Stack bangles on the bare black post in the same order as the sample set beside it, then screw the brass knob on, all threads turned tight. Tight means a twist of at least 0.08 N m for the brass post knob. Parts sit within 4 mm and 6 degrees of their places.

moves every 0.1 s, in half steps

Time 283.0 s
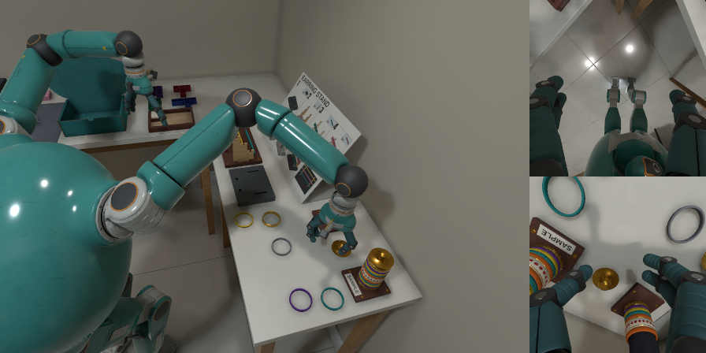C544 R550671361499600501419499559062t500460646i512539647m488539647e492595405 L406642468501600500589500455126t500575645i512426647m488426647e334599483

R500538396498510502500e550510444
R509534399498510500500
R514528411500510500500
R513520433500508500500
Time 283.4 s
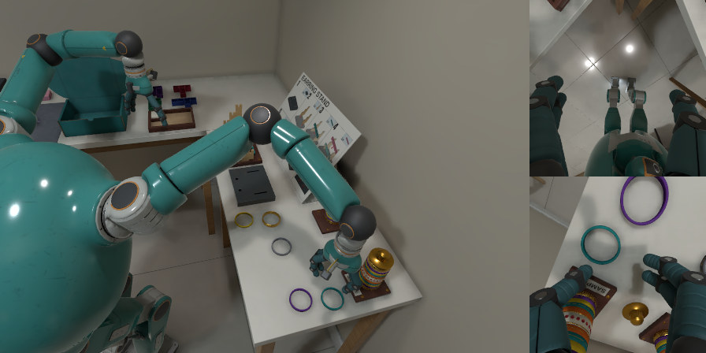C544 R551679340499600501424498565062t500460646i512539647m488539647e503597392 L406642468501600500589500455126t500575645i512426647m488426647e334598483

R511512457500506500500
R505504482
R502500496
hold
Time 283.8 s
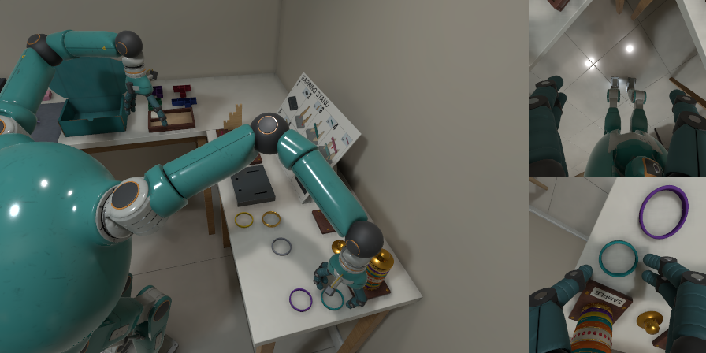C544 R553680334499600501425498567062t500460646i512539647m488539647e506599388 L406642468501600500589500455126t500575645i512426647m488426647e334598483

hold
R500510500
R500520502
R500530502
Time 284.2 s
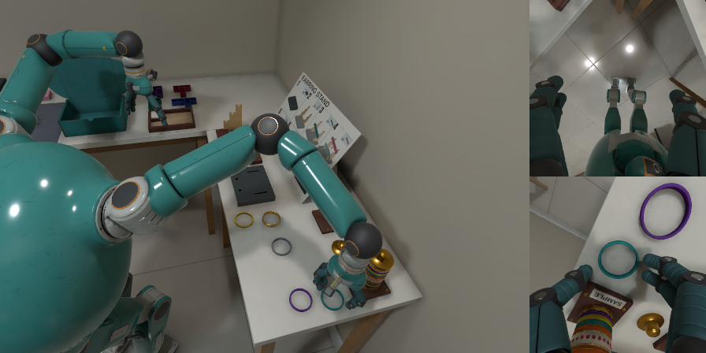C544 R553682334499600501425499567062t500460646i512539647m488539647e506600388 L406642468501600500589500455126t500575645i512426647m488426647e334598483

R500534502t500504500i500496500m500496500
R498528500t500505500i500495500m500495500
R500518498i500495500m500495500
R498512500t500505500i500495500m500495500
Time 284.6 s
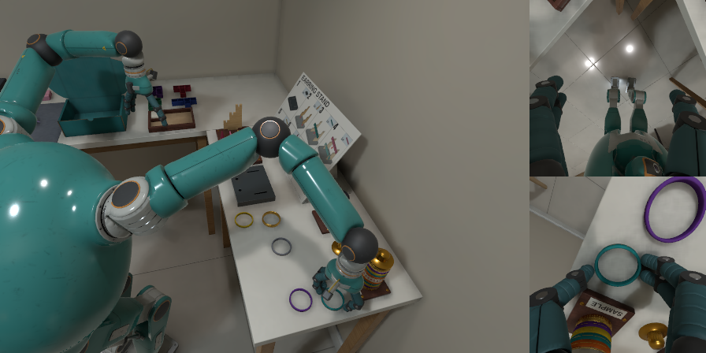C544 R553687335500600501425499566058t500461646i512536646m488536647e507602388 L406642468501600500589500455126t500575645i512426647m488426647e334598483

Ri500495500m500495500
hold
Rm500495500
Ri500496500
hold
R500510500t500503500i500498500m500498500
R500500500
R500482502
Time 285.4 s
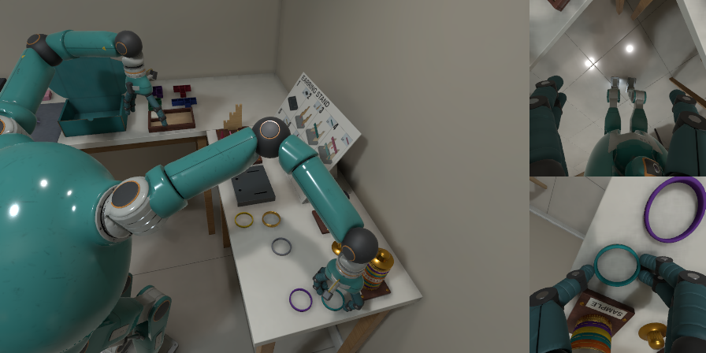C544 R553687335499600501425499566055t500462646i512534647m488534647e507601388 L406642468501600500589500455126t500575645i512426647m488426647e334598483

R501450510500498500500
R502422522500496500500
R505412544500494500500
R510416561500490500500
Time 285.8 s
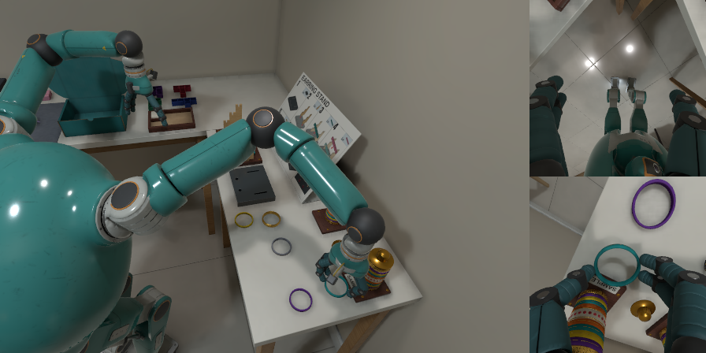C544 R553673340499600501423499564054t500463646i512534647m488534647e503596392 L406642468500600500589500455126t500575645i512426647m488426647e334598483

R513428575498490500500
R516438585500490500500
R517448593500490500500
R517454597500490500500e472488528
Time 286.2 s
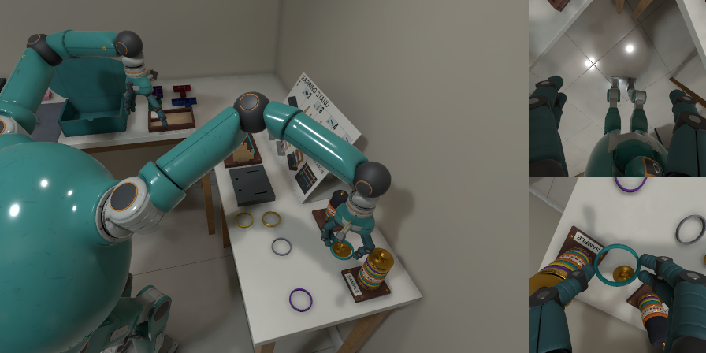C544 R557659357500600500419500558054t500463646i512534647m488534647e495593400 L406642468500600500589500455126t500575645i512426647m488426647e335598483

R517464599500490500500
R517472599500490500500
R520480603502490502500
R520486605502492502500
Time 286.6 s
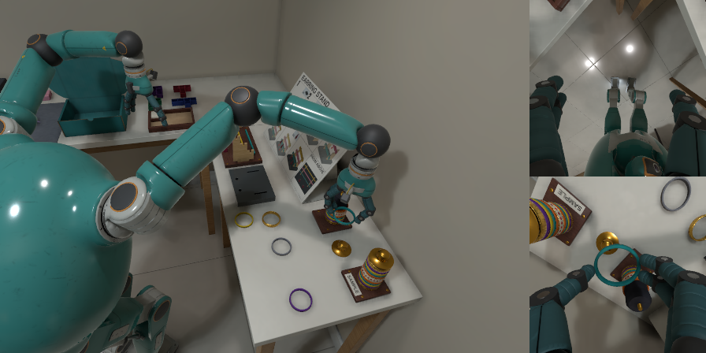C544 R561652379499600500415499552054t500463646i512534647m488534647e491593405 L406642468500600500589500455126t500575645i512426647m488426647e335598483

R517494599500490500500
R514498587500490498500
R511502565502492500500
R509502541502494500500
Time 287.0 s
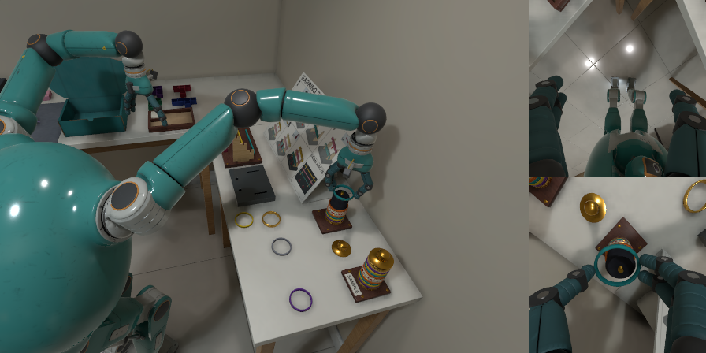C544 R564651398499600500411499546054t500463646i512534647m488534647e490596408 L406642468501600500589500455126t500575645i512426647m488426647e334598483

R505502518
hold
hold
hold
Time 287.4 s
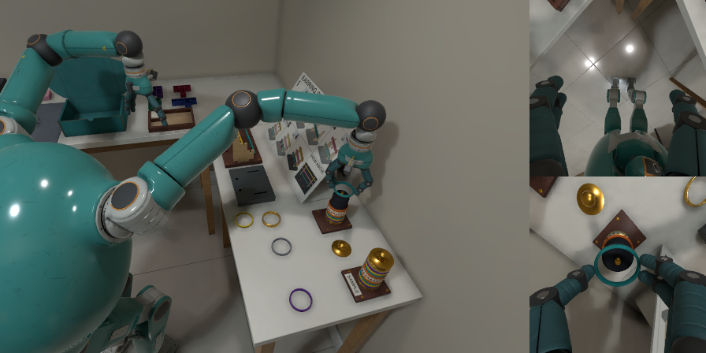C544 R565651400499600500411499545054t500463646i512534647m488534647e491597408 L406642468501600500589500455126t500575645i512426647m488426647e334599483

R500512500
R498524500
R498536500
R500542500
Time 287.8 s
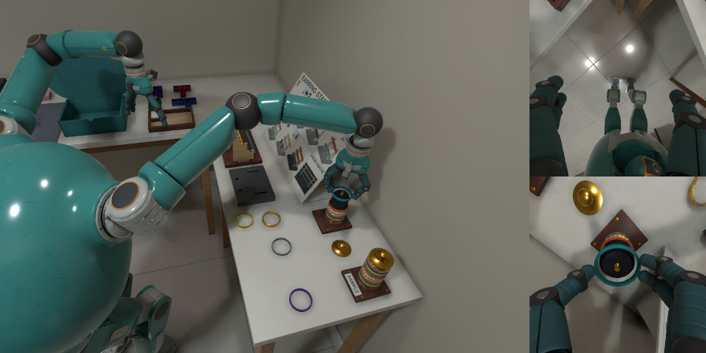C544 R564656400499600500411499545054t500463646i512534647m488534647e490599410 L406642468501600500589500455126t500575645i512426647m488426647e334599483

R502546500
R502546500e500516506
R500534500t500501500i500499500m500499500e500510504
R498522500t500499500i500501500m500501500e502504502
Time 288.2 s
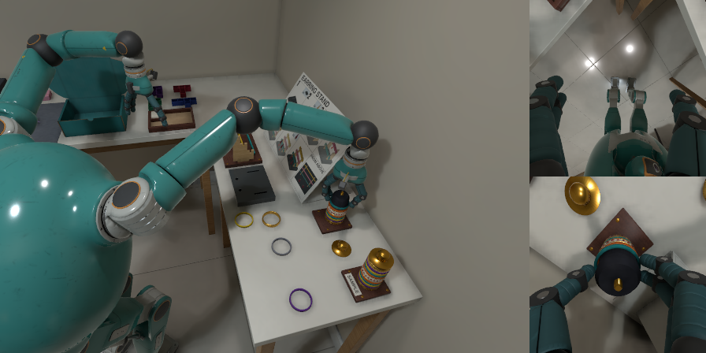C544 R565666400499600500411499545055t500463646i512534647m488534647e491602411 L406642468500600500589500455126t500575645i512426647m488426647e335599483

Rt500498500i500502500m500502500e502504502
R500502500t500496500i500504500m500504500
hold
Rt500499500i500503500m500504500
R500498500
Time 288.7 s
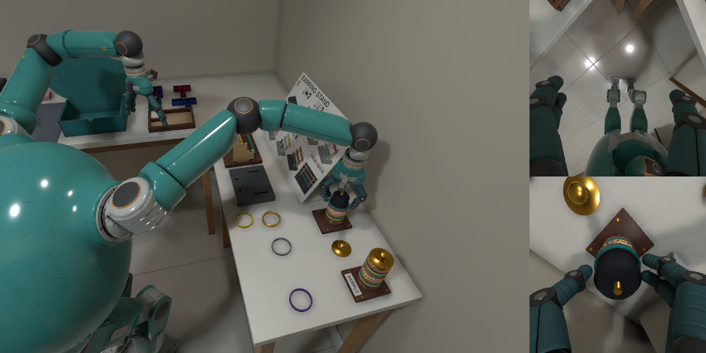C544 R565666400499600500411499545062t500459646i512538647m488537647e491603411 L406642468500600500589500455126t500575645i512426647m488426647e335599483

R500488502
R500472500
R498454496
R491446493
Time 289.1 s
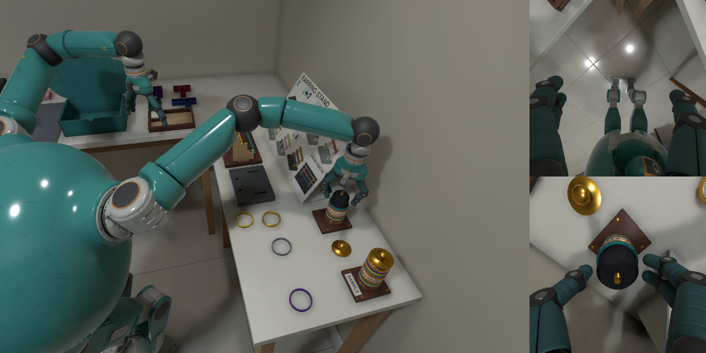C544 R564661400499600500411499545062t500459646i512539647m488539647e490600410 L406642468500600500589500455126t500575645i512426647m488426647e335599483

R472468480500502500500
R452498469500504500500
R431526467
R420542470500502500500
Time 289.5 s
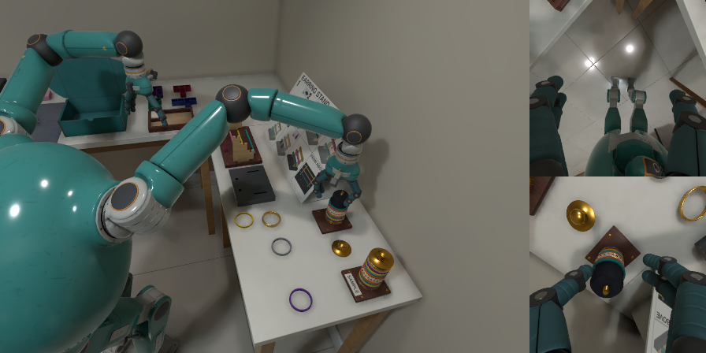C544 R557658395499600501412499547062t500459646i512539647m488539647e483596415 L406642468500600500589500455126t500575645i512426647m488426647e335599483

R410548476500504500500e438490537
R405548483
R403544491498502502500
R402540497498502502500
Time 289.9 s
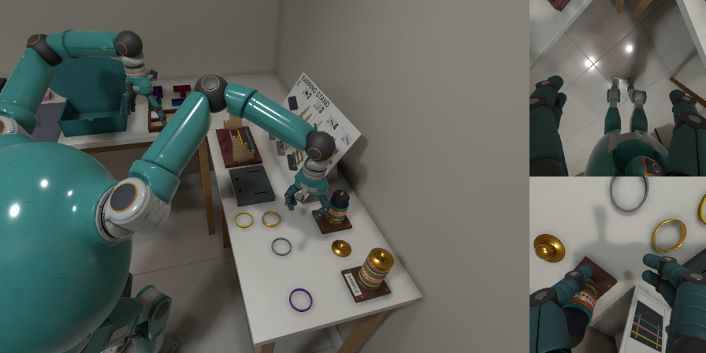C544 R535669391500600501413499548062t500460646i512539647m488539647e468595423 L406642468500600500589500455126t500575645i512426647m488426647e335598483

R402536503500504502500
R398532505
R398530509500502500500e415500520
R401526515500504500500e411500516
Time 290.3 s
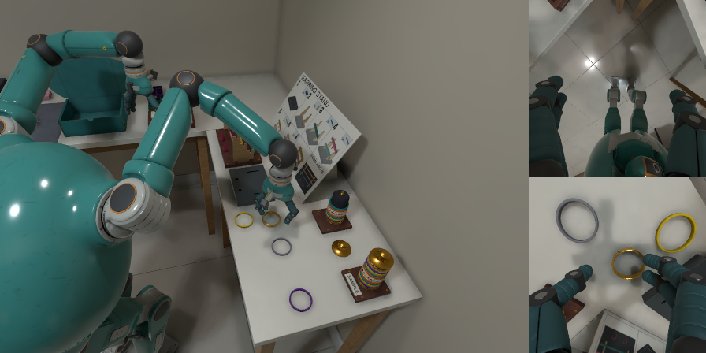C544 R513676392500600501414499550062t500460646i512539647m488539647e451595428 L406642468500600500589500455126t500575645i512426647m488426647e335599483

R405520517e411506513
R415516516500502502500e416508508
R437514513500502502500e438508503
R461508509500502502500e458504501
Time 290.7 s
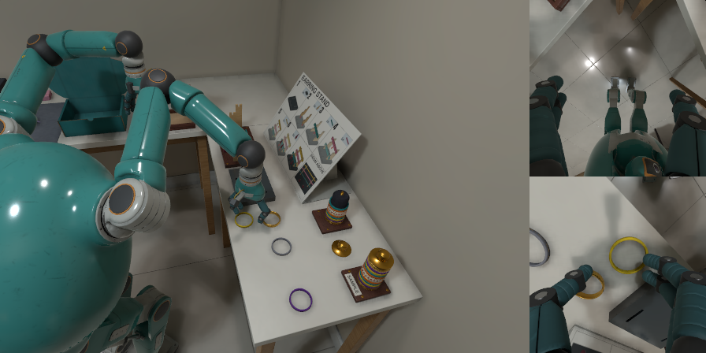C544 R495680395500600501415499552062t500460646i512539647m488539647e434597430 L406642468500600500589500455126t500575645i512426647m488426647e335599483

R482502503
hold
hold
hold
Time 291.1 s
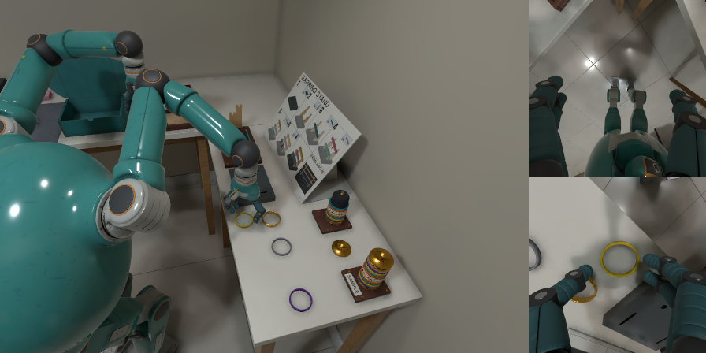C544 R493680396499600501415499552062t500460646i512539647m488539647e431597430 L406642468500600500589500455126t500575645i512426647m488426647e335599483

R498510504
R498520504
R498530504
R498534502t500504500i500496500m500496500
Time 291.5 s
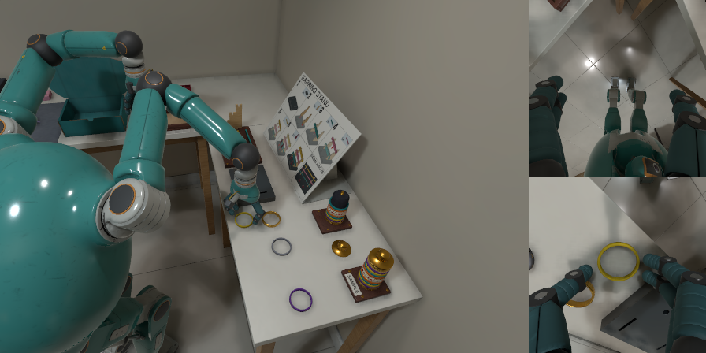C544 R492684396499600501415499553062t500460646i512539647m488539647e432599431 L406642468501600500589500455126t500575645i512426647m488426647e334599483

R498528500t500505500i500495500m500495500
R500516500t500505500i500495500m500495500
R500512502t500505500i500495500m500495500
Rm500495500
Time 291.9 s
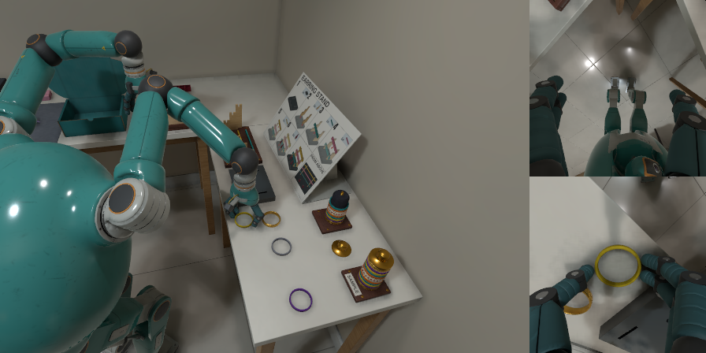C544 R492687397499600501415499553058t500461646i512536647m488536647e432602432 L406642468501600500589500455126t500575645i512426647m488426647e334598483

Rm500495500
R500512500i500495500
hold
Ri500495500
R500510500t500503500i500498500m500498500
R500500500
R504482500500500500500
R520454503500498500500m500498500e505470490
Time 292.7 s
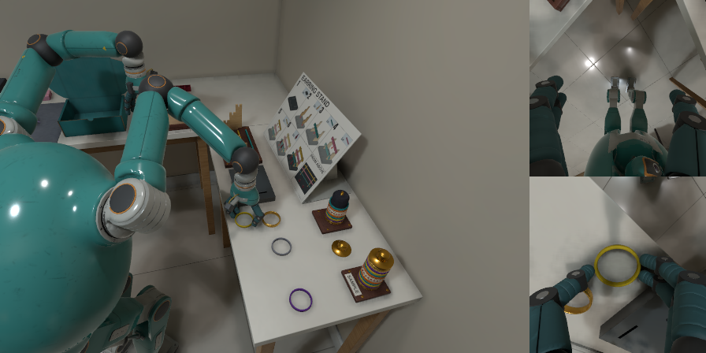C544 R493685396499600500415499553055t500462646i512535647m488534647e432601432 L406642468500600500589500455126t500575645i512426647m488426647e335599483

R540430503500494500500t500503499m500497499e521456484
R564428503500490500500i500498499e545456483
R582434502500488500500i500498500e563464483
R592442503498488500500e571472483
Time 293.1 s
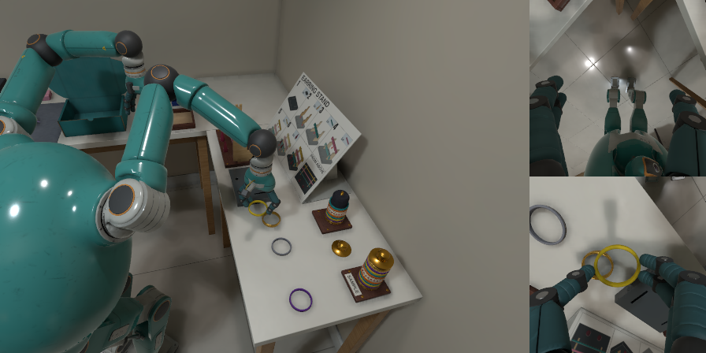C544 R503673397499600501412499548054t500462645i512534646m488534646e440592428 L406642468501600500589500455126t500575645i512426647m488426647e334599483

R597446505498488500500
R597450505500486500500
R599454505502486500500
R601460505500488498500
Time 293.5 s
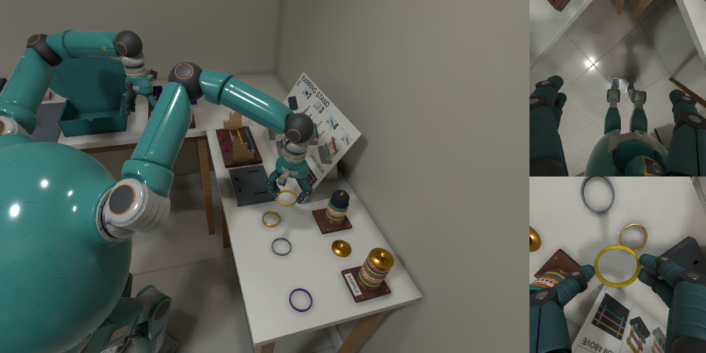C544 R526660398498600500407498538054t500462645i512534647m488534646e457588423 L406642468501600500589500455126t500575645i512426647m488426647e334599483

R603464505500488498500
R605466506500486498500
R605472506500486500500
R601482507500488500500
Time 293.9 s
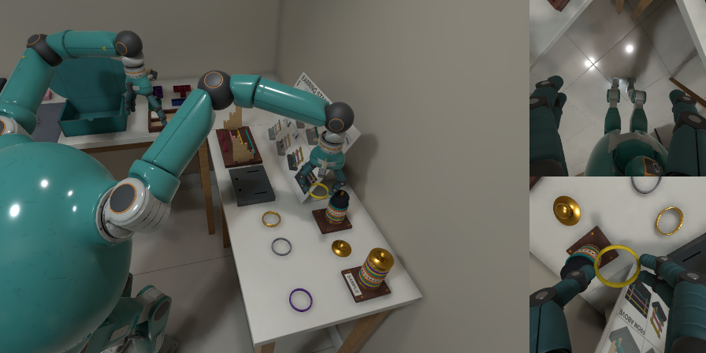C544 R549653399498600500404499529054t500462645i512534647m488534646e476590416 L406642468501600500589500455126t500575645i512426647m488426647e334599483

R591490505502488498500
R567496505502488498500
R542500503502492498500
R520502503500496498500
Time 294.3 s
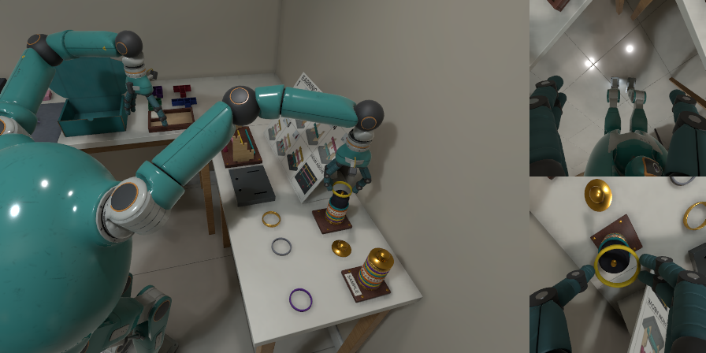C544 R564651400499600500402499522054t500462645i512534647m488533646e490594408 L406642468501600500589500455126t500575645i512426647m488426647e334599483

hold
hold
R500500500
R500502500
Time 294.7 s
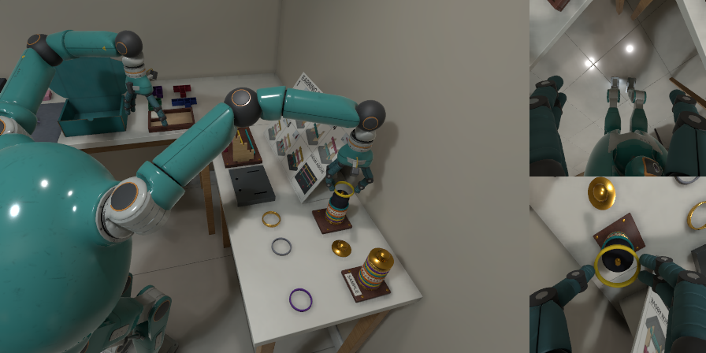C544 R565652400499600500402499521054t500462645i512534647m488533646e490595407 L406642468501600500589500455126t500575645i512426647m488426647e334599483

R500510500
R498520502
R498530502e498504504
R500538502
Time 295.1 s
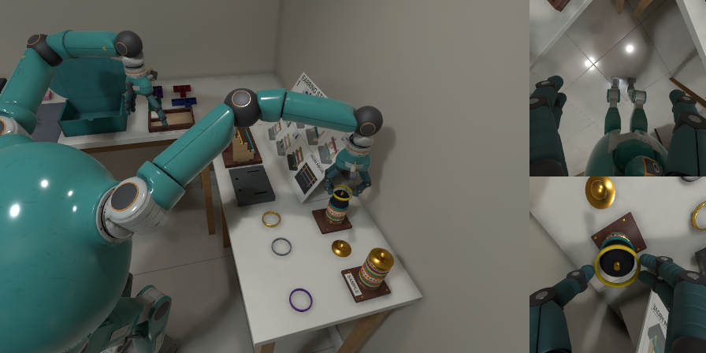C544 R564656400499600500402499521054t500462645i512534647m488533646e490596408 L406642468500600500589500455126t500575645i512426647m488426647e335599483

R500542498
R500540500t500502500m500499500
R500530500t500501500i500499500
R500518500502498500500t500499500i500501500m500501500
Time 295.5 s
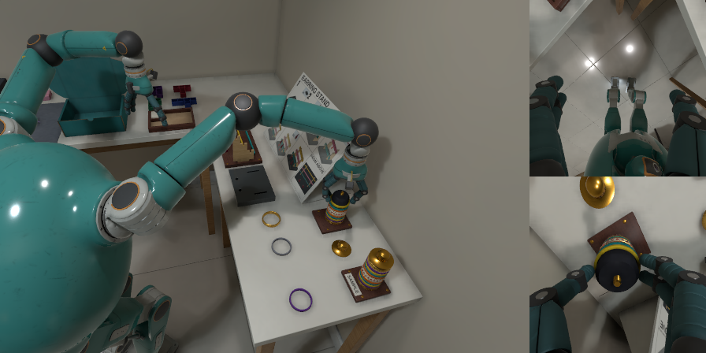C544 R564664400499600500402499521055t500462646i512534647m488534646e490599410 L406642468500600500589500455126t500575645i512426647m488426647e335599483

R500508500t500498500i500502500m500502500
R500502500500500500500t500497500i500504500m500503500
Ri500503500m500503500
Rt500499500i500503500m500504500
R500498500
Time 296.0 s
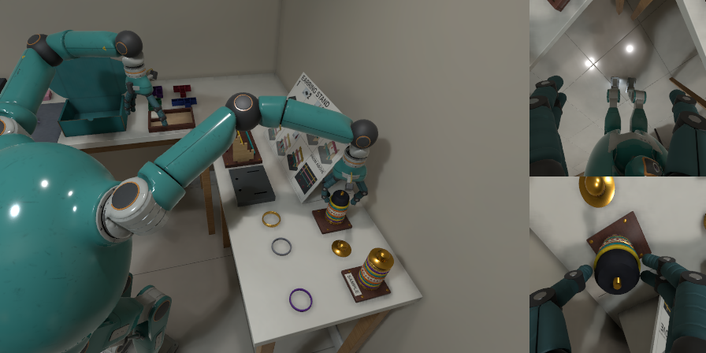C544 R564665400499600500402499520061t500459646i512538647m488537646e490599410 L406642468501600500589500455126t500575645i512426647m488426647e335599483

R500484500
R500470498
R493458486500496500500
R486458471500492500500
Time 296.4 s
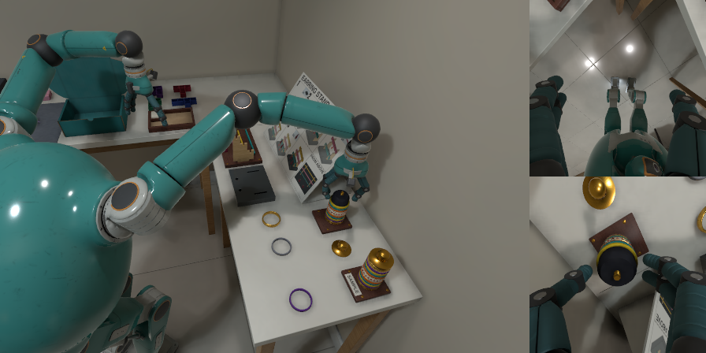C544 R564659399499600500402499519062t500459646i512539647m488539646e490596409 L406642468500600500589500455126t500575645i512426647m488426647e335599483

R474480446500488500500
R462512421500486500500
R457532407500484500500
R455540407500484500500
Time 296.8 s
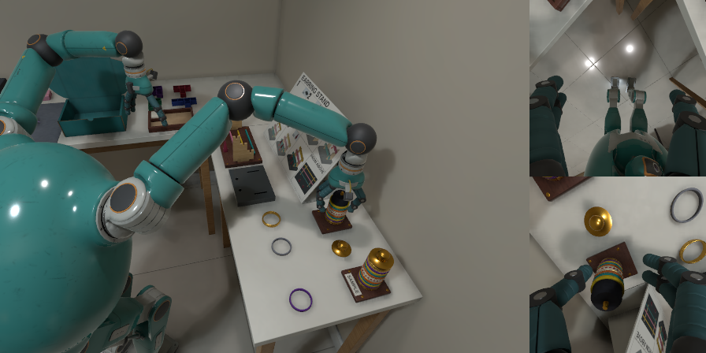C544 R557659384500600500400500509062t500459646i512539647m488539646e486590408 L406642468500600500589500455126t500575645i512426647m488426647e335599483

R455544405500484500500e501476482
R455544405498484500500
R455544405498484502500
R455542405498484500500
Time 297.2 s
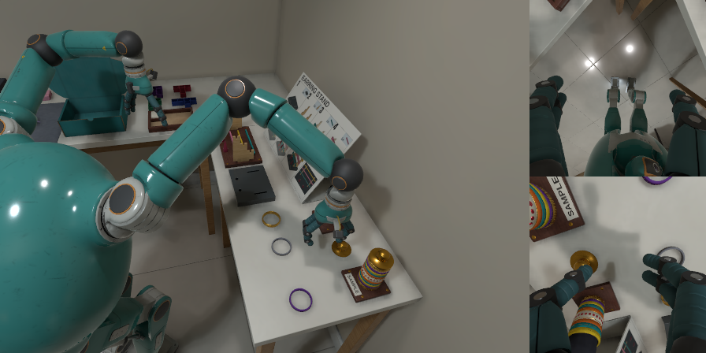C544 R548668366499600500400499499062t500459646i512539647m488539646e488586403 L406642468501600500589500455126t500575645i512426647m488426647e335599483

R455540405500482500500
R455538403500482500500
R457534407498484500500e531506464
R460530415498484500500e532512468
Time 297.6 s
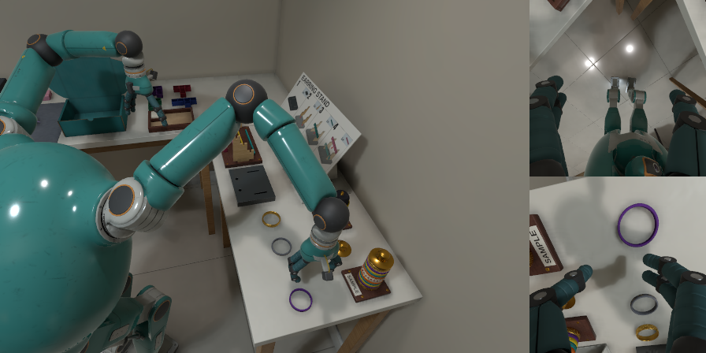C544 R537677343499600500401499485062t500459646i512539647m488539646e494584394 L406642468501600500589500455126t500575645i512426647m488426647e334599483

R469520438498486500500
R481512461500490500500
R491504483500494500500
R498502494
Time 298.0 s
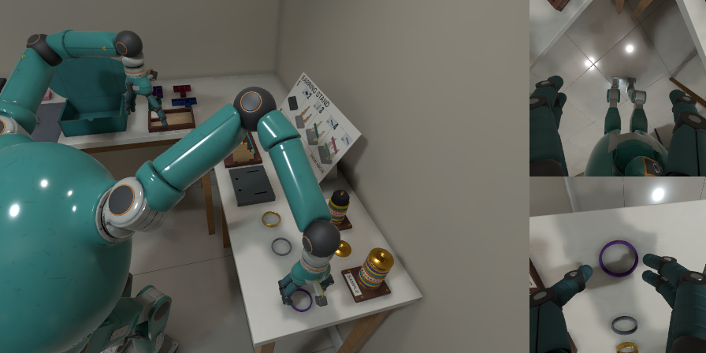C544 R532680333499600500403499477062t500459646i512539647m488539646e497584389 L406642468501600500589500455126t500575645i512426647m488426647e334598483

hold
hold
R500508500
R498518502
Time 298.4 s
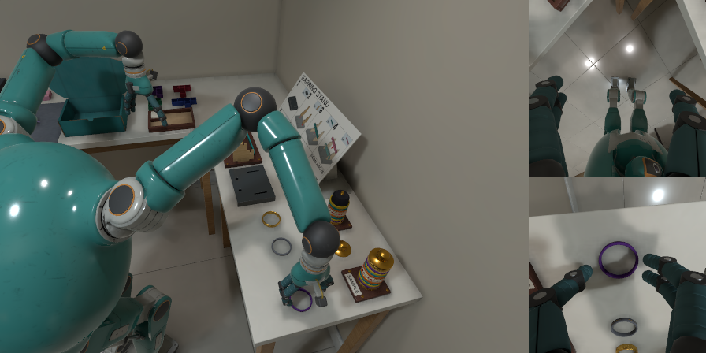C544 R532681333499600500403499477062t500459646i512539647m488539646e498585389 L406642468500600500589500455126t500575645i512426647m488426647e334598483

R498530502
R498534502t500504500i500496500m500496500
R500528500t500505500i500495500m500495500
R500518500t500505500i500495500
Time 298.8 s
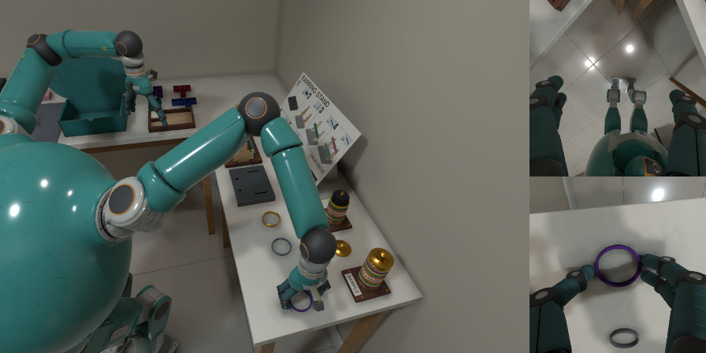C544 R531687334499600500403499477058t500462646i512537646m488537646e500587388 L406642468501600500589500455126t500575645i512426647m488426647e334598483

Rt500505500i500495500m500495500
R502512500
Rt500505500m500495500
Rt500505500
Rt500501500m500500501
hold
R500510498t500503499i500498500m500498500
R500498500
R502480502500500500500i500499500
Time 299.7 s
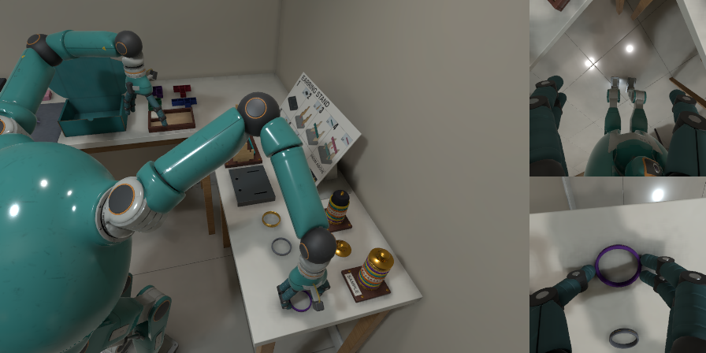C544 R531687334499600500403499477055t500464645i512536646m488535646e499587388 L406642468500600500589500455126t500575645i512426647m488426647e334599483

R511452519500498500500
R519430541500496500500
R529428562500492500500
R538434577500490500500
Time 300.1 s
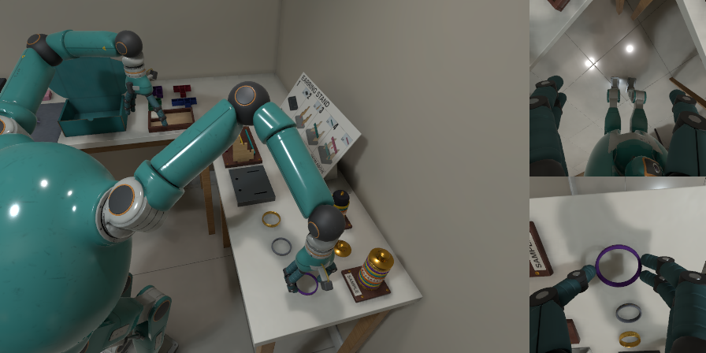C544 R535674341499600500403499474055t500464645i512536646m488536646e493584395 L406642468500600500589500455126t500575645i512426647m488426647e335598483

R542440585500490500500
R542446587500490500500
R543452591500490500500
R545456591500492500500
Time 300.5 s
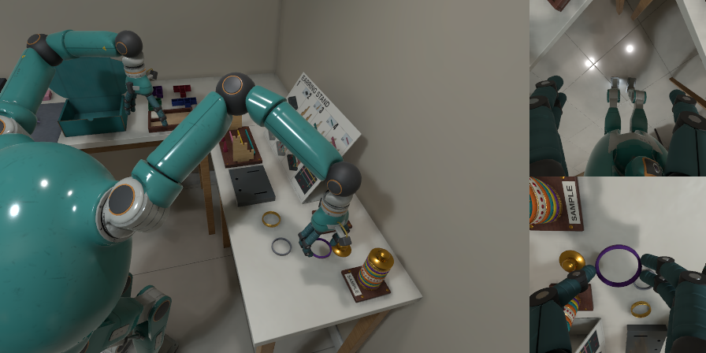C544 R545662360499600499406499467055t500464645i512536646m488536646e486584403 L406642468500600500589500455126t500575645i512426647m488426647e335598483

R547460593500490500500
R545464593502490500500
R545468595502490500500
R547472597500490500500
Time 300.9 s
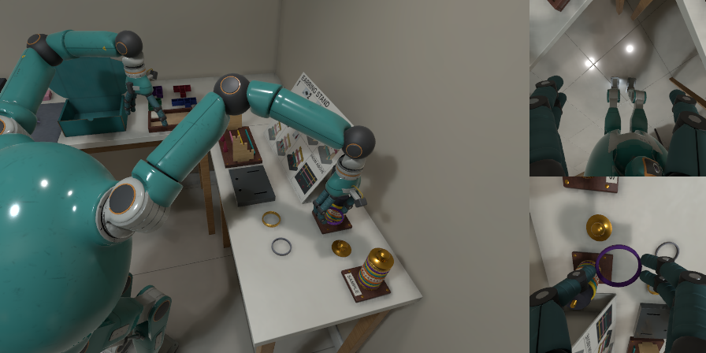C544 R555654380499600499408499460055t500464645i512536646m488536646e485587407 L406642468500600500589500455126t500575645i512426647m488426647e335598483

R547482593500490500500
R542490583502490500500
R531496562502492500500
R519502537502494500500
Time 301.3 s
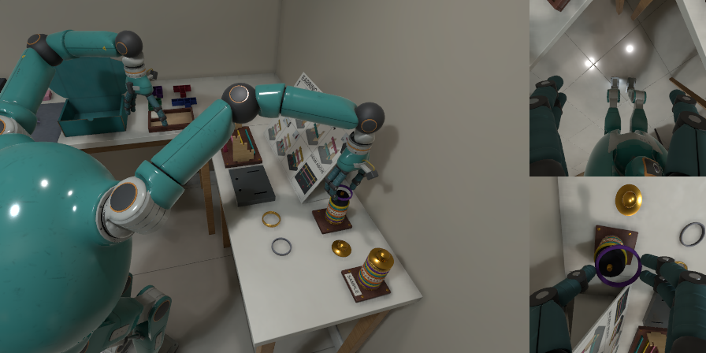C544 R563651398499600499411498454055t500464645i512536646m488536646e489592407 L406642468501600500589500455126t500575645i512426647m488426647e334598483

R509502517
R502500506
hold
hold
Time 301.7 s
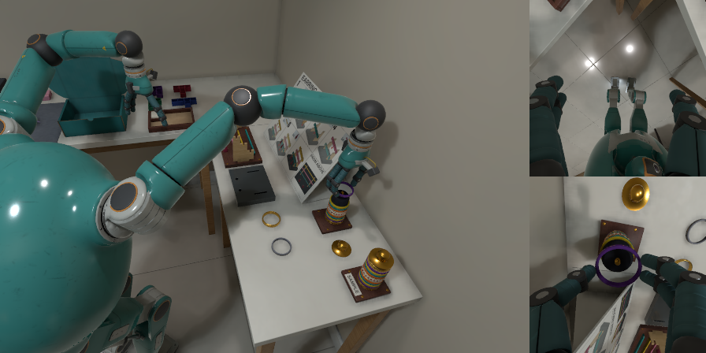C544 R564652400499600500412499453055t500464645i512536646m488536646e490593406 L406642468501600500589500455126t500575645i512426647m488426647e334598483

R500508500
R502518500
R502528502
R500534502e500508504
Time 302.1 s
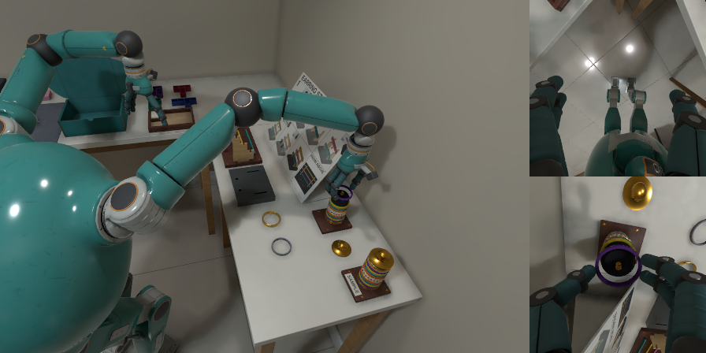C544 R565655400499600500412499453055t500464645i512536646m488536646e490595407 L406642468501600500589500455126t500575645i512426647m488426647e334598483

R500534500
R500530498t500501500
R500522500m500499500
R500516500t500499500i500501500m500501500
